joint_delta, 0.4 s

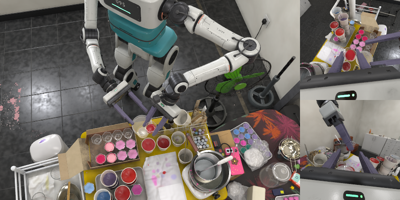R joints 30 -8 -49 80 -112 34 -48, 451 293 249, 21 97 -14, 98 -21 0, 72. L joints 54 91 -59 125 -109 53 29, 470 369 253, 57 -11 -82, -20 -98 -1, 47. Torso joints 384. Camera 792 590 1347, -36 -25 -90, -56 83 0

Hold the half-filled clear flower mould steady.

R537437484395529464458500 L500500500500500500500498
